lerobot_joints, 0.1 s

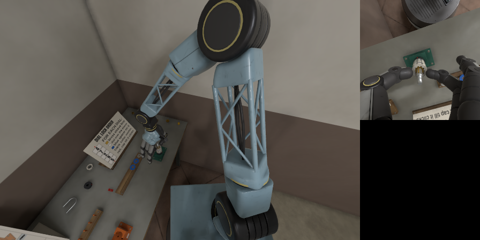R joints -10 30 36 125 -27 40 -72, 425 317 87, -9 -7 -99, -74 67 2, 27, tips 0 -28 158, 30 94 176, 0 23 160, -30 94 176. Torso joints 452. Base. Camera 17 200 820, 64 -3 -76, -4 -100 0
{"j1.pos": -10.4, "j2.pos": 30.3, "j3.pos": 36.1, "j4.pos": 125.4, "j5.pos": -26.9, "j6.pos": 39.5, "j7.pos": -72.1, "grip.pos": 18, "thumb_x.pos": 0.0, "thumb_y.pos": -27.7, "thumb_z.pos": 158.0, "index_x.pos": 30.3, "index_y.pos": 94.0, "index_z.pos": 176.0, "middle_x.pos": 0.0, "middle_y.pos": 23.1, "middle_z.pos": 159.9, "ring_x.pos": -30.3, "ring_y.pos": 94.0, "ring_z.pos": 176.0, "t1.pos": 452.3, "forward.pos": 0.0, "left.pos": 0.0, "turn_left.pos": 0.0}

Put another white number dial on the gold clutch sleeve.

{"j1.pos": -10.4, "j2.pos": 30.6, "j3.pos": 36.0, "j4.pos": 125.4, "j5.pos": -27.3, "j6.pos": 39.4, "j7.pos": -72.5, "grip.pos": 8, "thumb_x.pos": 0.0, "thumb_y.pos": -22.6, "thumb_z.pos": 155.9, "index_x.pos": 30.3, "index_y.pos": 94.1, "index_z.pos": 175.9, "middle_x.pos": 0.0, "middle_y.pos": 15.4, "middle_z.pos": 156.7, "ring_x.pos": -30.3, "ring_y.pos": 94.1, "ring_z.pos": 175.9, "t1.pos": 452.3, "forward.pos": 0.0, "left.pos": 0.0, "turn_left.pos": 0.0}
